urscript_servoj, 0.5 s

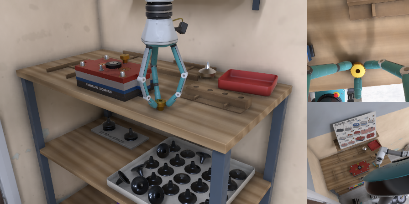R joints 115 55 -115 112 -85 76 -7, 477 -202 23, 0 0 -100, -48 -88 0, 27, tips 0 -20 199, 17 10 199, -16 10 200. Torso joints 251. Base. Camera 12 -693 311, 62 68 -39, 74 -68 -2
servoj([2.0043, 0.9529, -2.0128, 1.9469, -1.4810, 1.3299, -0.1273])
rq_move(216)
set_thumb([0.000, -0.020, 0.199])
set_index([0.017, 0.010, 0.199])
set_middle([-0.016, 0.010, 0.200])
set_torso([0.251])
set_base([0.000, 0.000, 0.0000])

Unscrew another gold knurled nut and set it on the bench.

servoj([2.0686, 0.9581, -1.9964, 1.9493, -1.4240, 1.3817, 0.3471])
rq_move(198)
set_thumb([0.000, -0.026, 0.199])
set_index([0.023, 0.013, 0.199])
set_middle([-0.022, 0.013, 0.200])
set_torso([0.249])
